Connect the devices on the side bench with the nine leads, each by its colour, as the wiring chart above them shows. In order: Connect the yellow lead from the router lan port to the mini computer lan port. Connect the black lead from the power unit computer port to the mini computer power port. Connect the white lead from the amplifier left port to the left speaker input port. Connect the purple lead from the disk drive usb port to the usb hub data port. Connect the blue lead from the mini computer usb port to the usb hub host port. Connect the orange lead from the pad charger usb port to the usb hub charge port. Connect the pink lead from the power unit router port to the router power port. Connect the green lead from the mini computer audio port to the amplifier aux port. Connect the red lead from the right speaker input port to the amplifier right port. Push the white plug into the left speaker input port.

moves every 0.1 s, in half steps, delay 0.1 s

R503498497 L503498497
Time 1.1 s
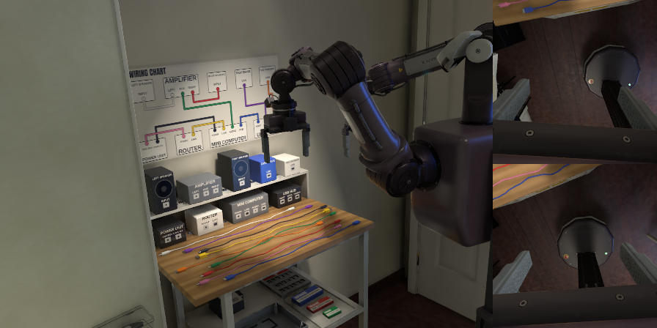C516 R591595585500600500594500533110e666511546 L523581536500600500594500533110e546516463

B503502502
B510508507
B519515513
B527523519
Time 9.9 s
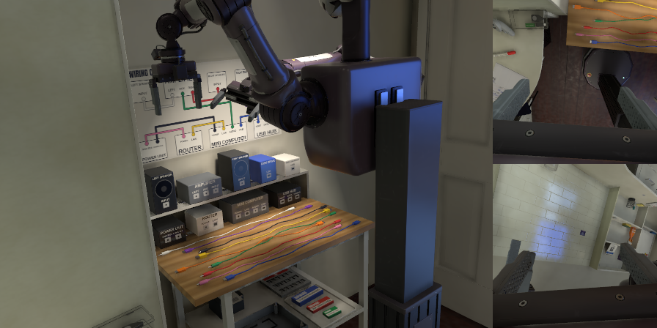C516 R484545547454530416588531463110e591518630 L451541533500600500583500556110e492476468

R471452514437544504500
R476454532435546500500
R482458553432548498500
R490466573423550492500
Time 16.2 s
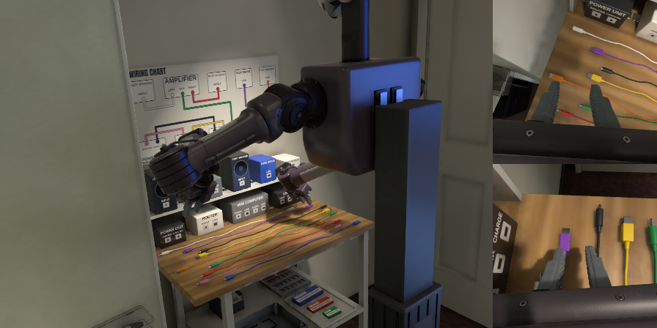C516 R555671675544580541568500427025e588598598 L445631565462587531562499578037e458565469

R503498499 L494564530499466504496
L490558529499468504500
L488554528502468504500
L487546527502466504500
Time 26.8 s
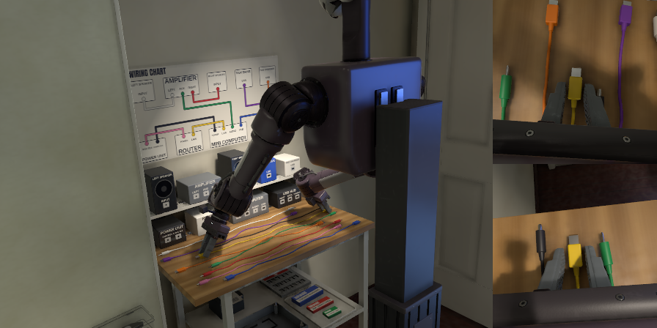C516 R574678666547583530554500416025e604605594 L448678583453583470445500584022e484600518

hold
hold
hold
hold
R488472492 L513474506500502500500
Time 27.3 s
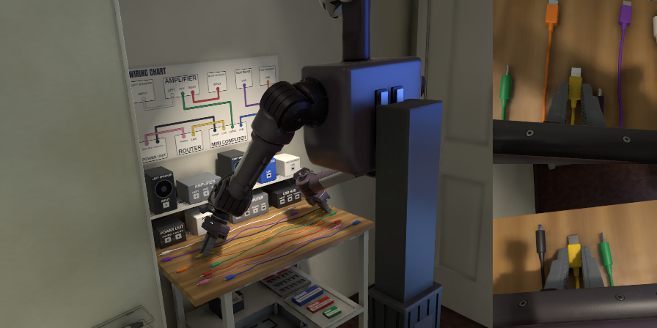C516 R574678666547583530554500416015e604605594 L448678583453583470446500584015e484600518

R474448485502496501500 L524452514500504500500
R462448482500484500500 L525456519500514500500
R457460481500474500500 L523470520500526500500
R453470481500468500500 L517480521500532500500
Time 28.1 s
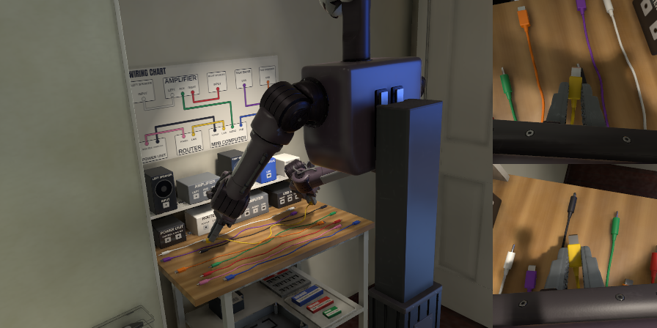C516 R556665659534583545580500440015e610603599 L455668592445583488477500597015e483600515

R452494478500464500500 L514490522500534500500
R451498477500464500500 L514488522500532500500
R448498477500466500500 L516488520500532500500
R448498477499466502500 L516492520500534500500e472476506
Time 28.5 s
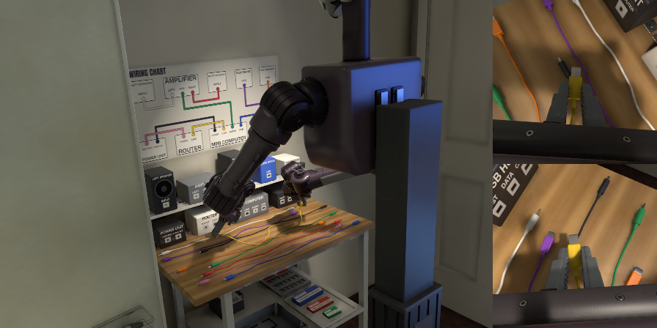C516 R545664655521583552593500463015e610604596 L458665598444583502503500600015e478597513

R451498477501464503500 L516494520501534498500e470474509
R449498476502464501500 L516494520501534498500e472474506
R451498477500466500500 L517498521500534500500
R451498477500466500500 L517500521500534500500
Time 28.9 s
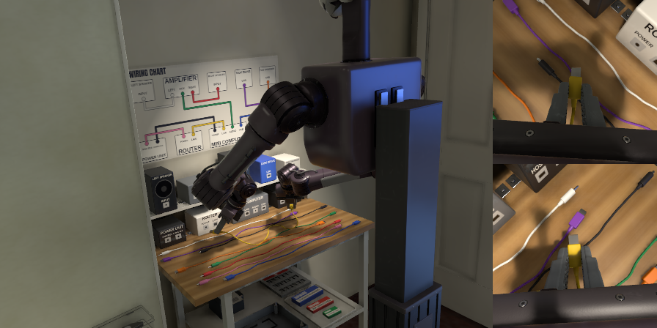C516 R533664650506583556599500490015e610607592 L461664602447583517530500595015e471592513

R450498474499464502500 L517502521500534500500
R448498473499464502500 L519502522500534500500
R452500475500466500500 L517502521500534500500
R451500477502466501500 L519502522500534500500
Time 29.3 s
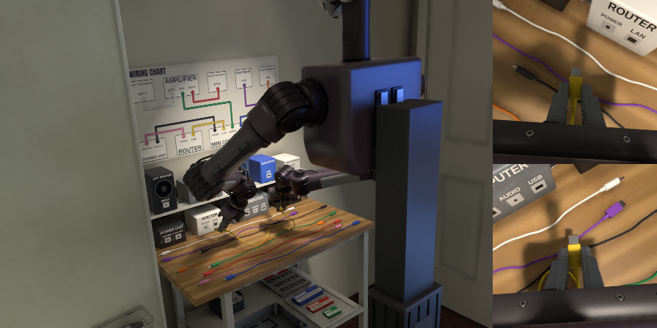C516 R522664644491583555599500517015e610608588 L465665608453583530554500584015e466586514

R448500477501464503500 L520502521500534500500
R450504478499464502500 L520502521500534500500e485476512
R448508484500466500500 L518502524501532498500
R445518499500470500500 L506510535501528498500
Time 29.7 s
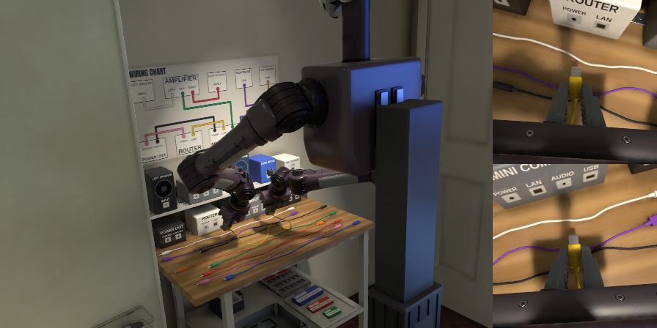C516 R510665639476583551590500543015e608610584 L469666613462583541574500567015e463581516

R445524518500474500500 L494520544500524500500
R452526535499486502500 L481522550500514500500
R464524543499496502500 L472522549
R474514543 L475512541
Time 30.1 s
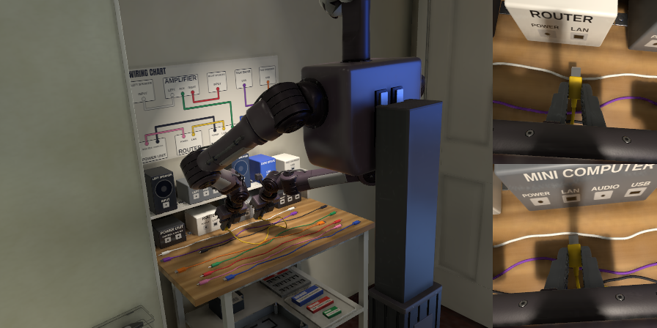C516 R498671644469583546583500556015e599608584 L466671623469583546583500556015e464580522

R482502534 L482502531e516496534
R492496516 L492496516
L501496503
R503496499
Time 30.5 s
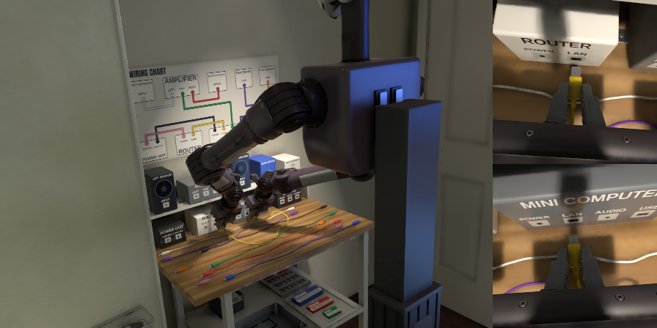C516 R494672651468583546583500556015e591605587 L462672629469583546583500556015e467580528

hold
hold
hold
hold
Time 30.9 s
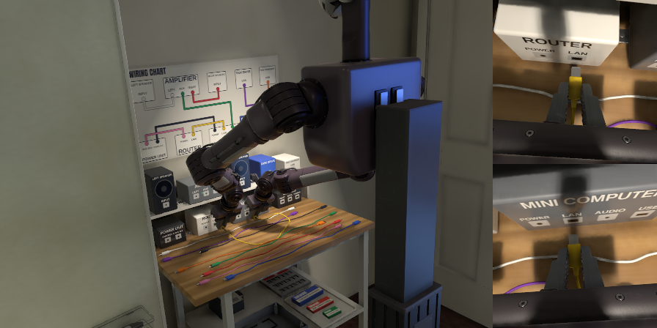C516 R494672651468583546583500556015e591605587 L462672629469583546583500556015e467580528

R502498501 L503498499
L503498499
hold
hold
R499498504 L497496505501502503500
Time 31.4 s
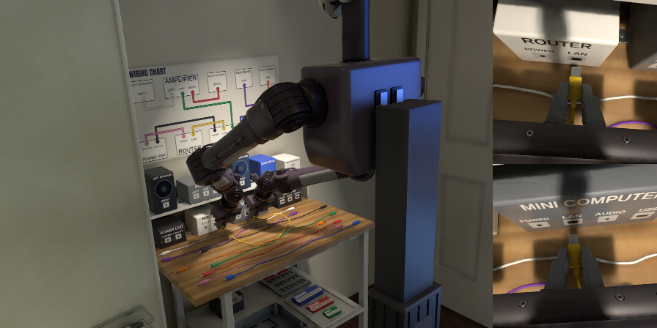C516 R494672651468583546583500556015e591605587 L462672629469583546583500556015e467580528

R498498511 L492496509
R497498512 L493496510
R496498509 L495496511
R496496509 L495496511
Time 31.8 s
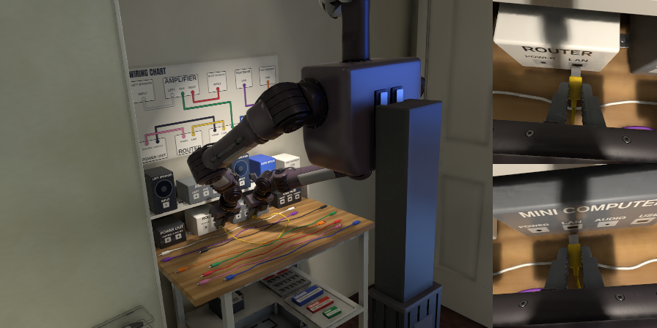C516 R493672653468583546583500556015e589604588 L460672631468583547583501556015e468580530

R495496511 L493498510
R493498514 L490494515
R491496518 L487494520
R494496513 L484492523
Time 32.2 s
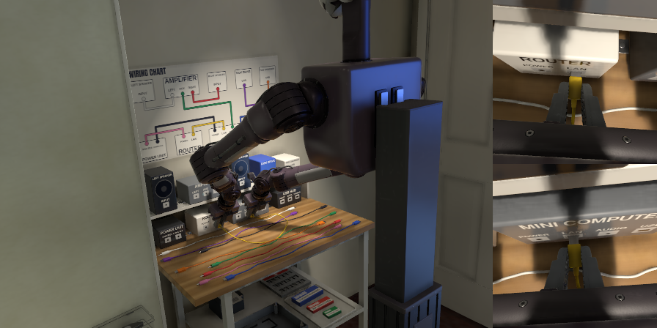C516 R491672655469583546583500556015e586602589 L459672633469583546583501555015e469580532

R496496509502500501500 L482490524
R493494514 L483490522
R491492518
R491492518503500502500
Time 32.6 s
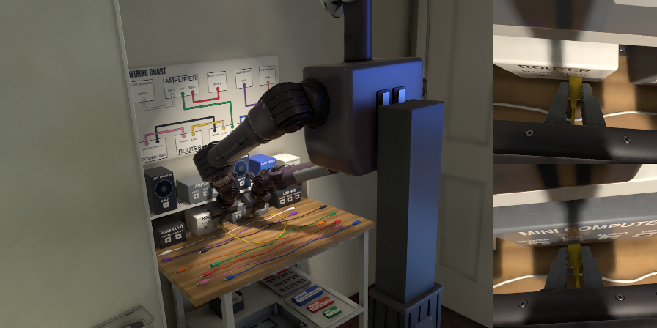C516 R490672656469584545583500556015e583600590 L458672634470584545584501555015e471579534

hold
hold
hold
hold
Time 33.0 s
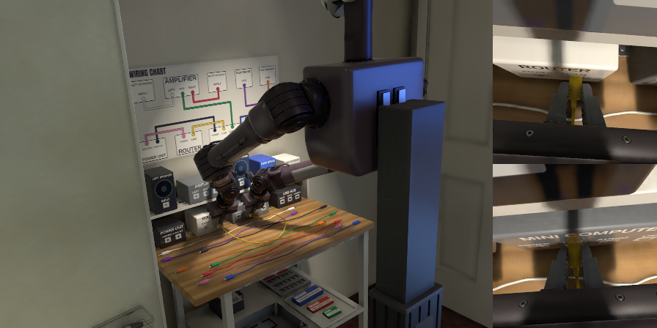C516 R490672657469584545582500557015e582599591 L458672634470584544584501555015e471579535

R499496504502500501500 L493494510503500502500
R503498499500500500510 L502498501502500501510
R504498498 L503498499
L503498499502502501500
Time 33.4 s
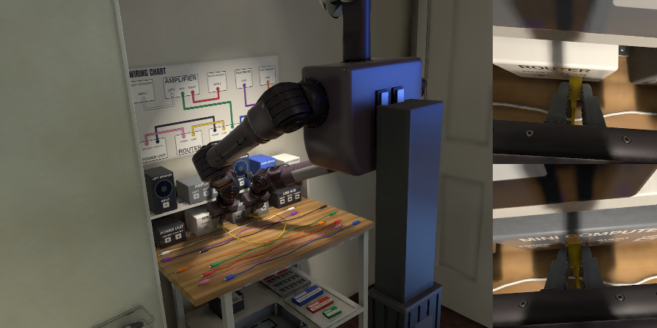C516 R490672657470584545583500556015e583599591 L458672634470584544583501555015e470579534

hold
hold
hold
R506494494 L504496493
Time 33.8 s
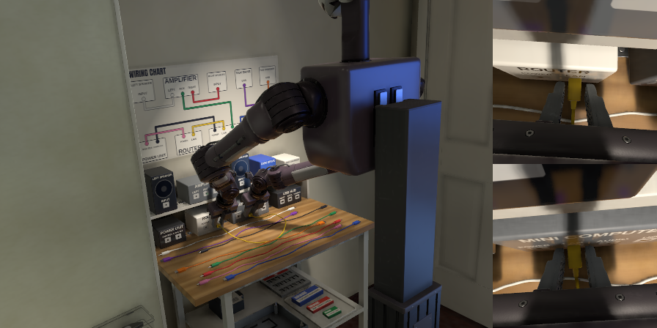C516 R490672658469584545583500556025e583600591 L458672634470584545584501554025e470579533

R516482479 L514484478
R529472464500502500500 L524470463500498500500e476490474
R544472460502512501500 L526470455500486500500
R555476460502522501494 L522478457500476500494
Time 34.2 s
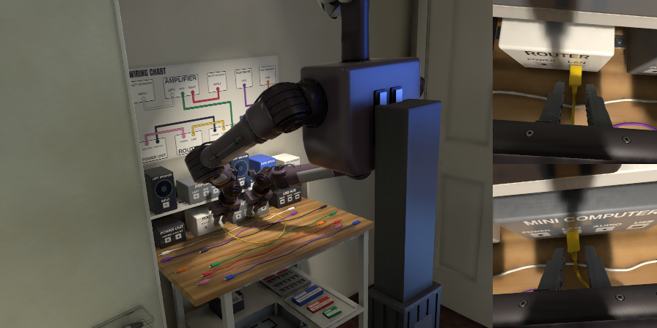C516 R494668652470584546583500555025e589604588 L461668629469584544583501556025e466578529

R563486467500528500500e541512496 L517488463500470500500
R563494475500534500500e532506502 L510494471501466503500
R561496481500536500500 L510498471499466502500
R562496483500536500500 L509496468500466500500
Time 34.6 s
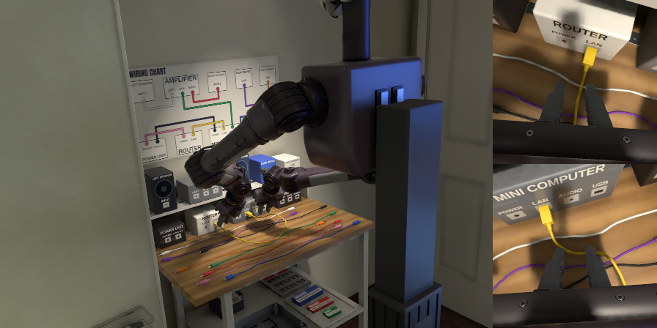C516 R507666645481584551594500535022e600607586 L464666621459584536567501574019e466581525

R564496495501536498500 L509494468502466501500
R563496506501536498500 L509496468502466501500
R560496521503536499500 L511496469500466500500
R561498531501534498500 L508496469499466502500
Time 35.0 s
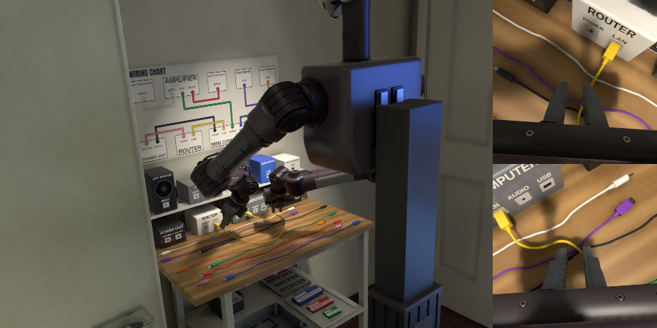C516 R520665645495583555600500509019e605608588 L466665614451583525545500589019e470587523

R560500533500534500500 L502496472499466502500e529524507
R559498534500536500500 L494498477500464500500
R559498534501536498500 L487498479502466501500
R558498532501534498500 L480498479501466503500
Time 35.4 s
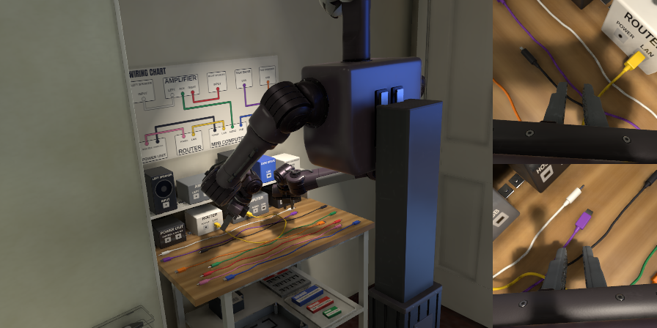C516 R533665653510583554598500482019e606607591 L466665608446583510519501598019e476593523

R559498530500534500500 L476498482499466502500
R558496532502534501500 L476500482500466500500
R558498532501534498500 L478504483502466501500
R558498532501534498500 L479508481500466500500
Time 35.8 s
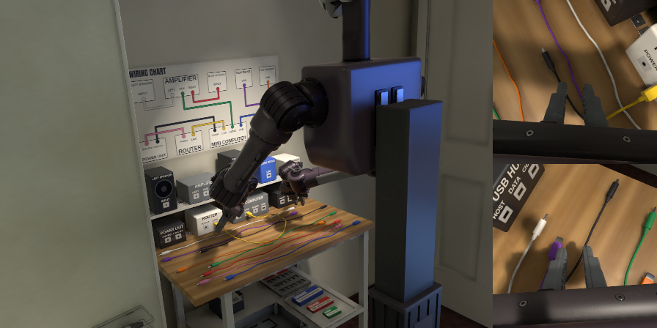C516 R545665659522583551591500460019e607605595 L461665605444583497496501600019e481596524

R557500531500534500500 L479510481499466502500
R557502531500534500500 L480510479501466503500
R555508529501534498500 L482510481502466501500
R552512530501534498500 L483512479500466500500
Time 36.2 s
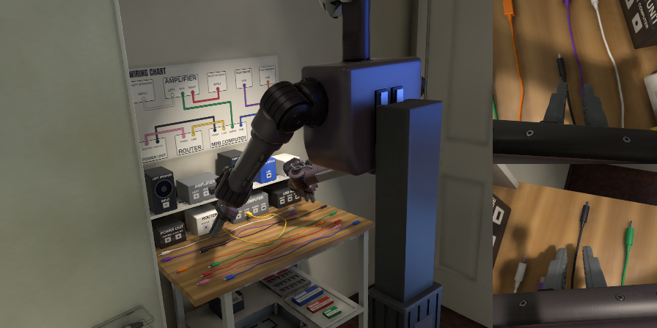C516 R559666668537583542575500434019e605603598 L455668601447583481467501594019e485597527

R548518529500534500500 L483512479500466500500
R544520527502532501500 L484510480499470502500
R526512515503520499500 L490504486501482503500
L499498494502494501500
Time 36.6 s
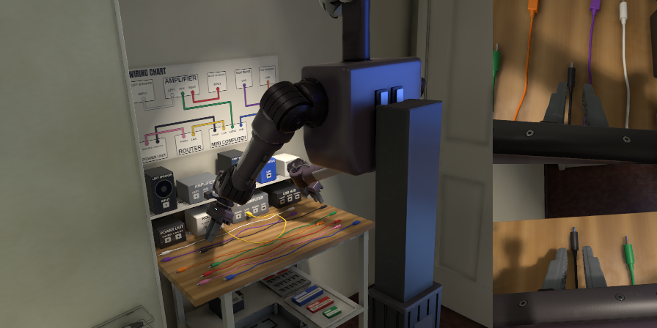C516 R569670675546583532557500418019e600601599 L452671597453582468445501584019e487597530

R501496498500500500500 L501498496
hold
hold
hold
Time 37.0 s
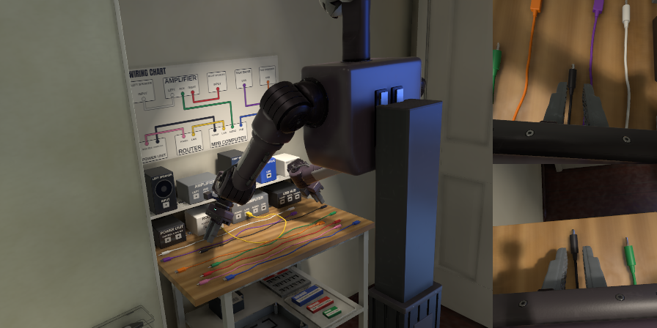C516 R569671675547582532556500417019e598601600 L452671596453582468444500583019e487597530

hold
R502496497 L501496498
R502496494
L501498496
L501498496
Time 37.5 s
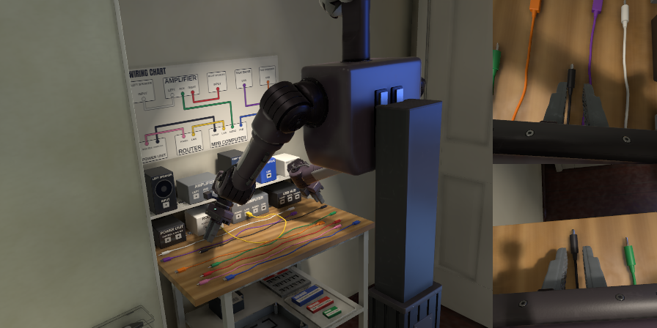C516 R569671675547582532556500417019e599601599 L451671597453582468444500583019e487596530

hold
hold
R512508508 L492510487500498500500
R522520517 L483522479501496498500e493492507
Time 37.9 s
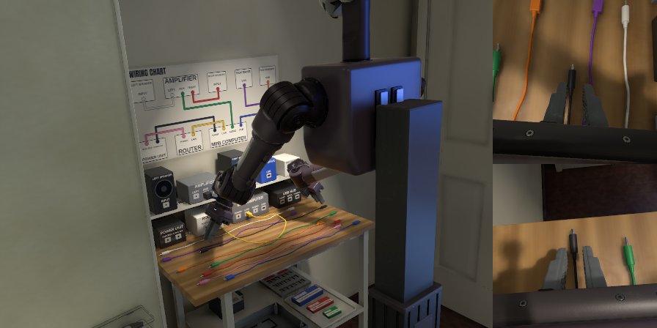C516 R569671675547582532556500417019e599601599 L451671596453582468444500583019e487597530

R520524513 L484526480501496498500
R510522507 L493522488
R504518501 L498518492500498500500
R502512497 L501512496
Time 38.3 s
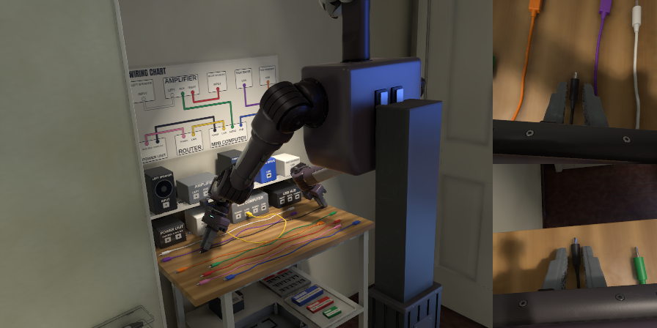C516 R572676678547582531556499417019e597601599 L448676593454583467442500582019e486596530

R502506497 L501504498
L503500499
hold
R501496498502500501481 L502498497502500501481
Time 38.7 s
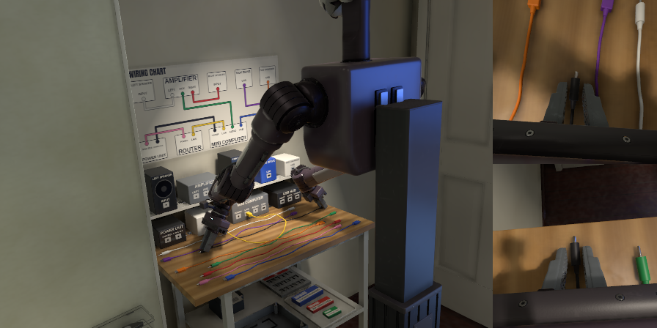C516 R572678678547582532556500417019e596601598 L448678593455583467442501581019e486595531

hold
L501498496500500500500
L501498498
hold
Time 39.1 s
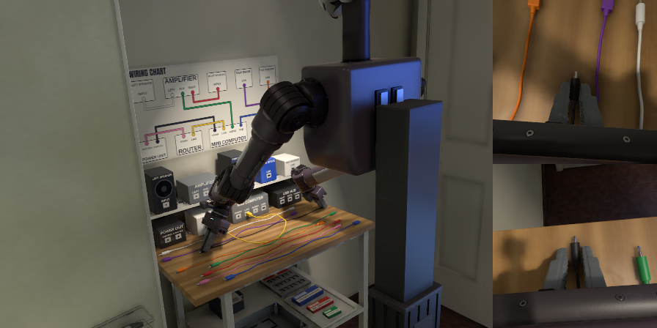C516 R572678678547582532556500417011e596601598 L448678593454583467442500581011e486596531

hold
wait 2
R489472491500498500500 L513472506500502500500
R476450482500496500500 L521450512500504500500
R464450471500486500500 L514454504500514500500
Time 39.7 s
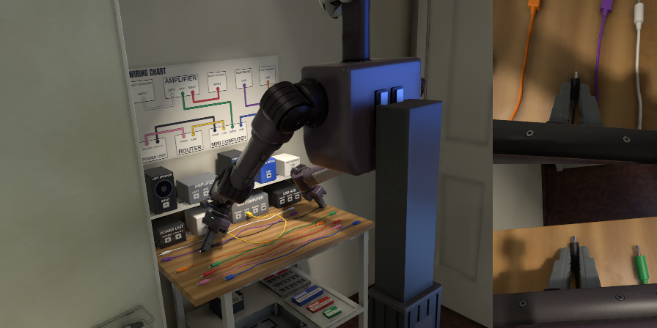C516 R571676678546582532557500418010e597601598 L449676594454583468442500582010e486596531

R455460463500476500500e523504501 L501470498500528500500
R450470459498470499500e524504499 L492482494500534500500
R449478461498466499500 L490488493500534500500
R448484463500466500500 L488490492500534500500
